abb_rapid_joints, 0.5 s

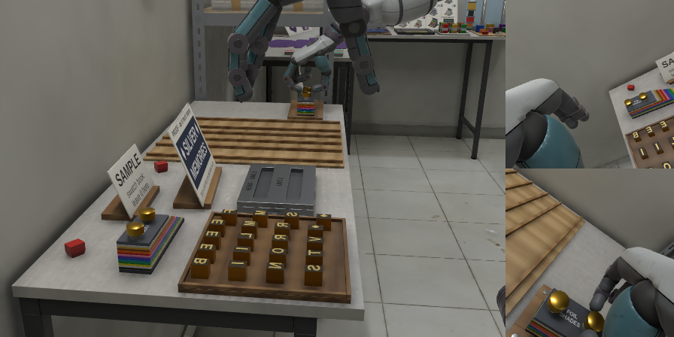R joints 107 89 -97 111 63 -40 32, 636 -528 66, 1 -1 -100, 100 5 1, 16, tips 24 32 133, 26 80 135, 9 56 80. L joints 61 95 -24 127 72 -70 50, 580 469 291, 0 0 -100, -98 -20 0, 119, tips 22 14 152, 30 -130 154, 6 -130 154. Torso joints 441. Base. Camera 545 1114 415, 14 -93 -34, -99 -15 0
T_ROB_R: MoveAbsJ [106.6,88.8,-96.6,111.3,63.5,-40.3,32.0], vmax, fine, tool0;
T_ROB_R: g_MoveTo 15.5;
T_ROB_R: Set_thumb [24.4,32.1,132.9];
T_ROB_R: Set_index [26.5,80.0,135.1];
T_ROB_R: Set_middle [8.9,56.1,79.8];
T_ROB_L: MoveAbsJ [60.8,95.2,-23.6,126.9,72.4,-70.4,49.8], vmax, fine, tool0;
T_ROB_L: g_MoveTo 119.0;
T_ROB_L: Set_thumb [21.6,13.5,151.9];
T_ROB_L: Set_index [29.9,-129.7,153.6];
T_ROB_L: Set_middle [5.8,-130.2,154.5];
Set_torso [440.7];
Set_base [0.0,0.0,0.0];

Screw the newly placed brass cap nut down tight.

T_ROB_R: MoveAbsJ [105.1,86.9,-94.0,101.5,103.3,-39.4,-28.5], vmax, fine, tool0;
T_ROB_R: g_MoveTo 7.3;
T_ROB_R: Set_thumb [24.0,37.7,132.9];
T_ROB_R: Set_index [26.4,75.4,135.0];
T_ROB_R: Set_middle [8.9,54.7,93.0];
T_ROB_L: MoveAbsJ [60.8,95.1,-23.6,126.9,72.4,-70.5,49.8], vmax, fine, tool0;
Set_base [0.1,-0.2,0.0];
